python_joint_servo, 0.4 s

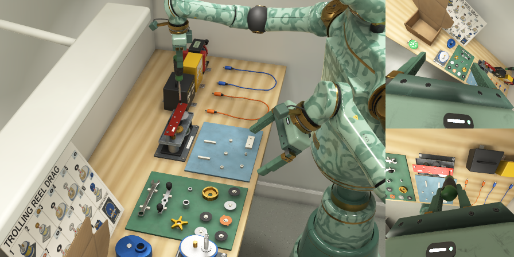R joints 60 46 -35 72 113 -140 -114, 518 -430 300, 0 1 -100, -3 -100 -1, 32. L joints 64 79 -26 136 118 -104 -90, 391 306 518, 66 -17 -73, -2 -98 21, 110. Torso joints 472. Base. Camera 636 1298 1396, -7 -77 -63, -99 10 -1
right.servo_j([1.042, 0.801, -0.615, 1.251, 1.969, -2.443, -1.998])
right.gripper.move(0.032)
left.servo_j([1.123, 1.380, -0.451, 2.382, 2.060, -1.814, -1.565])
left.gripper.move(0.110)
torso.move(0.472)
base.move(0.000, 0.000, 0.000)

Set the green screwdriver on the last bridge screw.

right.servo_j([1.007, 0.797, -0.577, 1.247, 1.926, -2.425, -2.134])
right.gripper.move(0.023)
